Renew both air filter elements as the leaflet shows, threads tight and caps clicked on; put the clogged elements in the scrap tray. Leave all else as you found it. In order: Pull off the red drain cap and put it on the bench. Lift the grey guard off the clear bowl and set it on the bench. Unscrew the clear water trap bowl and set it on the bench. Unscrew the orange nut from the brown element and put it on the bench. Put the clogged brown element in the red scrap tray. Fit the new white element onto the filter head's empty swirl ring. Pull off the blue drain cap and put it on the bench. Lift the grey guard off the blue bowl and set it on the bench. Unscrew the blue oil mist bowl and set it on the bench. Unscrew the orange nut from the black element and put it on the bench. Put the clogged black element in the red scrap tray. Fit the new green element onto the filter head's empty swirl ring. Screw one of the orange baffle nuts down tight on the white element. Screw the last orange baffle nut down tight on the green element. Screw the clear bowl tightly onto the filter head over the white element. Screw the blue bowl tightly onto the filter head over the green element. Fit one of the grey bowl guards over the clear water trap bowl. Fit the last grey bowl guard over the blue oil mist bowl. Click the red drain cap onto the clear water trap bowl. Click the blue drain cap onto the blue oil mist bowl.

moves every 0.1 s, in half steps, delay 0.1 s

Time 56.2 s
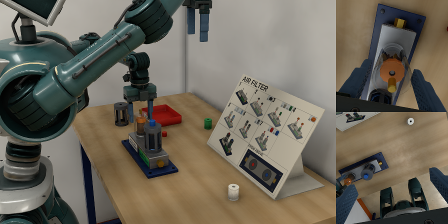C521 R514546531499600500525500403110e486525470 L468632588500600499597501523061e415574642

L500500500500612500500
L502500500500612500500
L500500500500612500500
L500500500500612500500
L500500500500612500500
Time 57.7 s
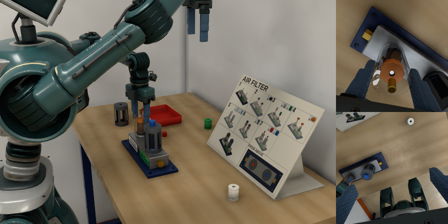C521 R514546531499600500525500403110e486525470 L468632588500600500584500446051e415574642

L500498500500388500500
L500498500500388500500
L500498500500388502500
L500498500500388502500
L500496500500388502500e502496500
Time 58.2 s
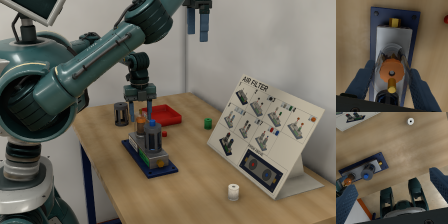C521 R514546531500600500525500403110e486525470 L468632588500600500582500557051e415574642

L500496500500388502500
L500496500500388502500
L500496500500388502500
L500496500500388502500
L500496500498388502500e500498500
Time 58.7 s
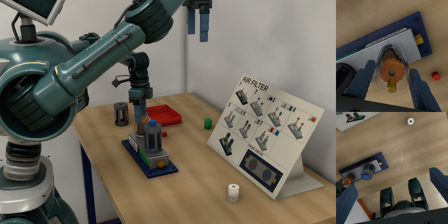C521 R514546531499600500525500403110e486525470 L468632588500600500501500600051e415575642

L500496500498388502500
L500496500498388502500
L500496500498388502500
L500496500500388500500e498496502
L500496500500388500500
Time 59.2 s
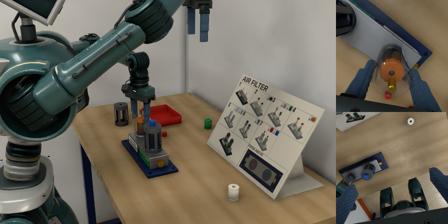C521 R514546531499600500525500403110e486525470 L468632588500600500413500549051e415575642

L500498500500388502500
L500500500500392502500
L500500500500410500500
L500498500500434500500
L500492500500464500500
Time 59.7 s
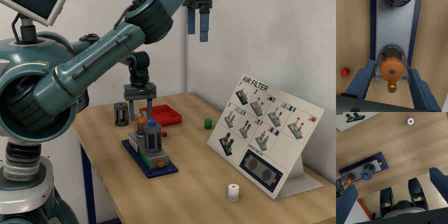C521 R514546531500600500525500403110e486525470 L468631588500600499408499460051e415575642

L500488500500488500500
L500492500500498500500
hold
hold
L500484500500518500500
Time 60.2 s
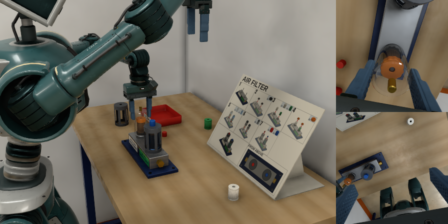C521 R514546531499600500525500403110e486525470 L468630588500600499409499458051e415575642

L500466500500538500500
L500448500500556500500e502474502
L498436502500568500500
L499434504500572500500
L498444512500574500500
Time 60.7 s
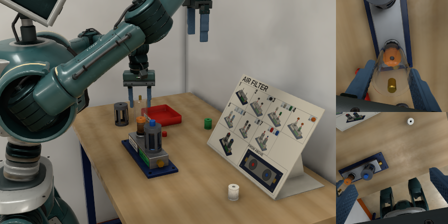C521 R514546530499600500525500403110e486525470 L468614589500600500402500518051e415570642

L489472536500574500500
L480502563500574500500
L473532582500576500500
L470554591500576500500
L472570587500574500500
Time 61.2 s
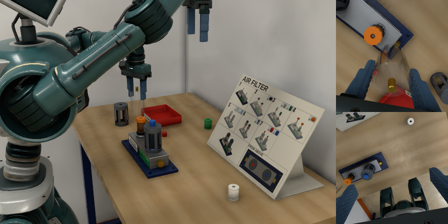C521 R514546531499600500525500403110e486525470 L462619606499600499432500573051e398570644

L475580580500574498500
L477588570500574498500
L480590557500574498500
L485580536500576498500
L492564517500574498500
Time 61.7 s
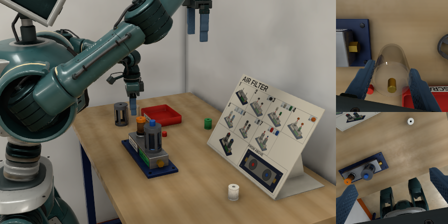C521 R514546531499600500525500403110e486525470 L456644624500600498503502600051e386571644

L497542506500560498500
L500524502500544498500
L500510498500526500500
L502508498
hold
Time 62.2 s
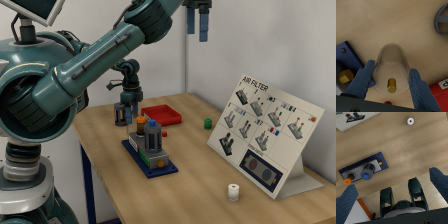C521 R514546530500600500525500403110e486525470 L456647624500600499530501595051e386572644

hold
L500500502500500500500
hold
hold
hold
L502502498500500500514
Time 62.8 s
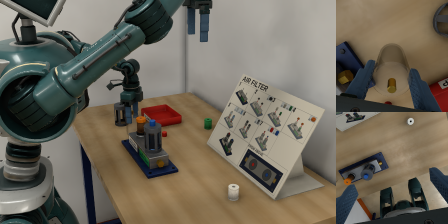C521 R514546530499600500525500403110e486525470 L456647625500600499531501595051e386572644

hold
L500500500
hold
L500498500
L502492500500520500500
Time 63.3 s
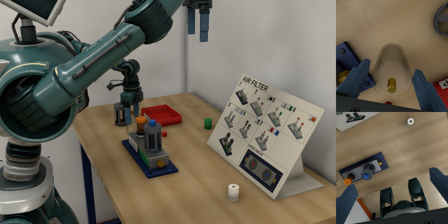C521 R514546531500600500525500403110e486525470 L456648624500600499531501595065e386572644

L502484500500546500500
L500468502500574500500
L499450504500596500500
L498442502502606500500
L499440496500608502485
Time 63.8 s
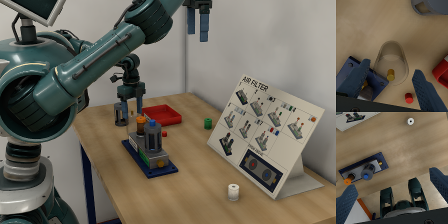C521 R514546531499600500525500403110e486525470 L456639625500600500581500559065e384570643

L508442473500608502500
L518446443498610500500
L526456422498610500500
L530468411500608502500e574508506
L532482407500608500500
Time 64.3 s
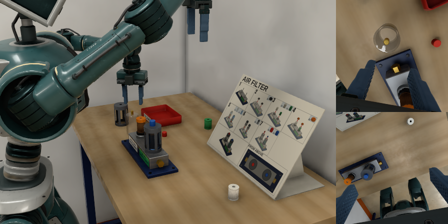C521 R514546531500600500525500403110e486525470 L460625612500600500592500460050e395571644

L532492407498608500500
L527510418498608502500
L523526430498608500500
L514538456498608500500
L505540481498608498500e514508496
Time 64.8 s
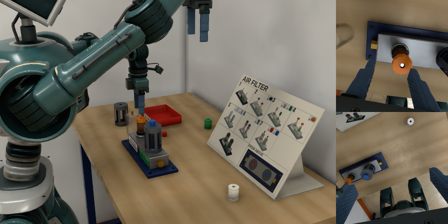C521 R514546530499600500525500403110e486525470 L467627590499600500512500401050e415577642

L501534496498592498500
L500520500500570500460
L500510500500540500460
L500504500500516500460
L500500500500502500462
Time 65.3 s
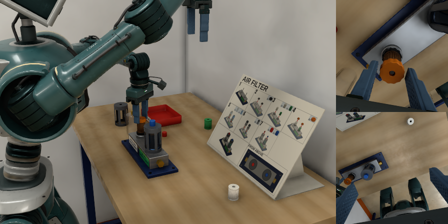C521 R514546531499600500525500403110e486525470 L468633588499600500450499414035e415577641

hold
hold
hold
hold
L500500500500474500500
L500500500500444500500
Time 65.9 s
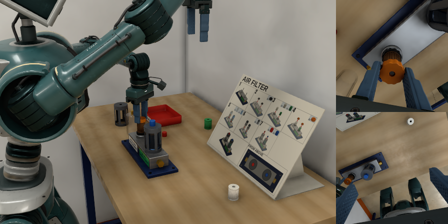C521 R514546531499600500525500403110e486525470 L468633588499600500456499410034e415577641

L500500500500416500500
L500500500500396500500
L500500500500388500500
L500500500500386500500e500496500
L500500500500386500500
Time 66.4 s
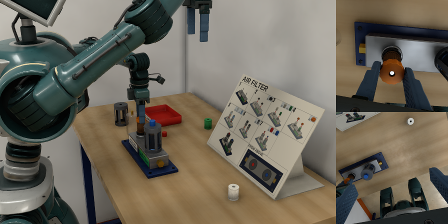C521 R514546531499600500525500403110e486525470 L468633588500600499557500418034e415578642

L500500500500386500500
L500500500500388502500
L500500500500386502500
L500500500500386502500
L500500500500386502500
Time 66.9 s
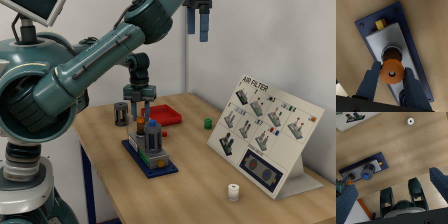C521 R514546531500600500525500403110e486525470 L468633588500600499599500512034e414579641

L500500500500386502500
L500500500500386502500e502498500
L500500500500386502500
L500500500500386502500
L500500500500386502500
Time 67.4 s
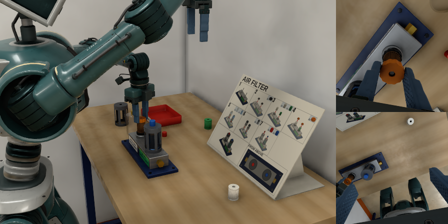C521 R514546531500600500525500403110e486525470 L468633588500600500536500593034e415580641

L500500500500386500500
L500500500500386500500
L500500500500388500500e500498500
L500500500500386500500
L500500500500386500500
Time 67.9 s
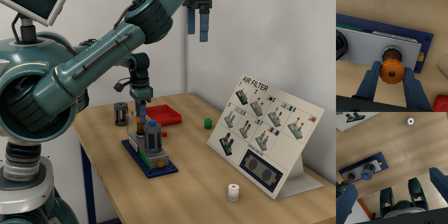C521 R514546531499600500525500403110e486525470 L468633588500600500443500582034e414581641

L500500500500386500500
L500500500500386502500
L500500500500386502500
L500500500500390502500e502500500
L500500500500408502500
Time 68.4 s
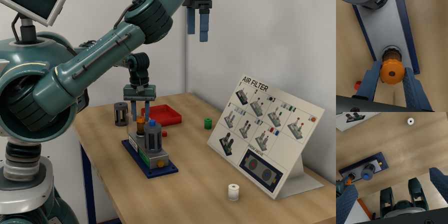C521 R514546531499600500525500403110e486525470 L468633588500600500401500489034e414582641

L500500500500436502514
L500500500500488500511
L500500500500542500500
L500500500500582500500
L500500500500606500500
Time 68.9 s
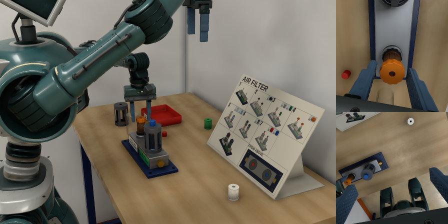C521 R514546531499600500525500403110e486525470 L468633588500600500400500506045e414582641

L500500500500614500500e500490502
L500500500500616500500
L500500500500616500500
L500500500500616500500
L500500500500614500500
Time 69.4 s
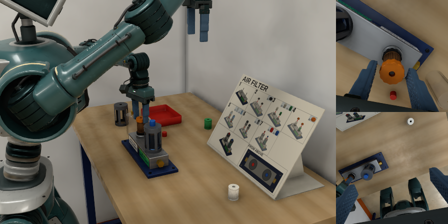C521 R514546531500600500525500403110e486525470 L468633588500600500450500587045e415581641

L500500500500616500500
L500500500498616500500
L500500500498616500500e500488502
L500500500500616498500
L500500500500616498500
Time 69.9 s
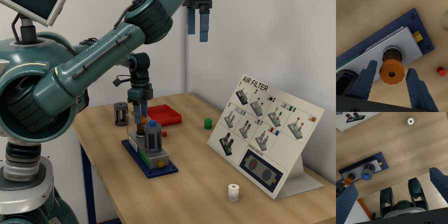C521 R514546531499600500525500403110e486525470 L468633588500600499555501583045e415579641

L500500500500614500500
L500500500500614500500
L500500500500616500500
L500500500500616500500
L500500500500616500500
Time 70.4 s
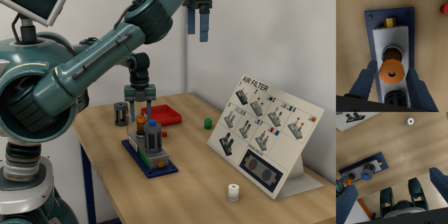C521 R514546531499600500525500403110e486525470 L468633588499600500599500489045e415579641

L500500500498612500500
L500500500498594500500e498492502
L500500500500566500460
L500500500500512500460
L500500500500458500460
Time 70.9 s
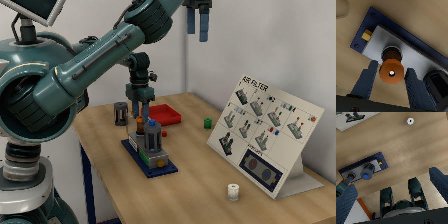C521 R514546531499600500525500403110e486525470 L468633588499600499571500429034e415578641

L500500500500416500465
L500500500500394500500
L500500500500386500500
L500500500500384500500
L500500500500384502500e502496500
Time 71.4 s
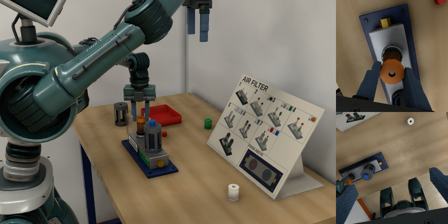C521 R514546531500600500525500403110e486525470 L468633588500600499598500518033e414580641

L500500500500386502500
L500500500500386502500
L500500500500384502500
L500500500500384502500
L500500500500384502500
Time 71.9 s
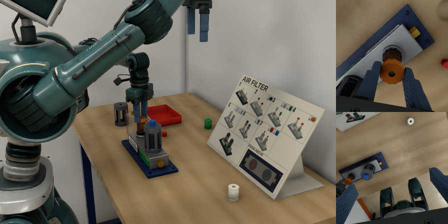C521 R514546531499600500525500403110e486525470 L468633588500600499529501596033e414580641

L500500500500384502500
L500500500500384500500e500498500
L500500500500384500500
L500500500500384500500
L500500500500384502500
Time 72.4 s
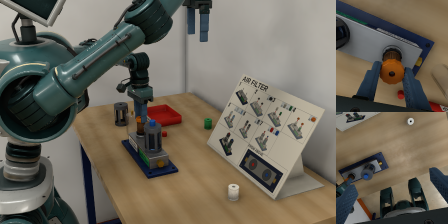C521 R514546531499600500525500403110e486525470 L468633588500600499428500569033e414581641

L500500500500384502500
L500500500500384500500
L500500500500388500500e502498498
L500500500500408502500
L500500500500430502500
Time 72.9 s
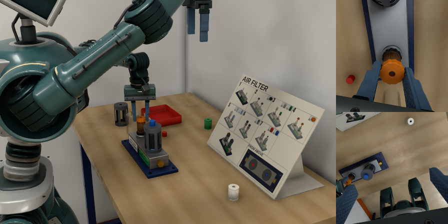C521 R514546531500600500525500403110e486525470 L468632588500600499403500474033e414581641

L500500500500462502500
L500500500500488500500
L500500500500498500500
hold
L500500500500504500514
L500500500500526500511
